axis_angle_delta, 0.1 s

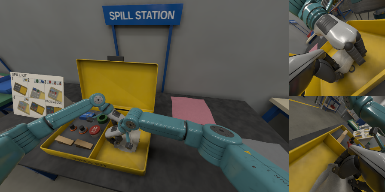R 389 203 32, 0 0 -100, 1 100 0, 0, tips 14 41 122, 19 57 125, 4 56 125. L 472 205 31, 0 0 -100, 1 100 0, 0, tips 16 -34 125, 21 -49 125, 4 -48 126. Base. Camera 164 15 528, 79 14 -60, 17 -99 0

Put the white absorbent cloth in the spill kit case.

right position: 0.1 0.0 0.0; rotation: -0.78 0.05 -0.63 0.5; thumb: 0.3 0.4 -0.3; index: 0.2 -0.3 -0.3; middle: 0.0 0.3 -0.1
left position: 0.1 0.2 0.2; thumb: 0.1 -1.3 -0.6; index: -0.1 -0.1 -0.1; middle: 0.0 -0.5 -0.2
base: 0.0 0.0 0.0
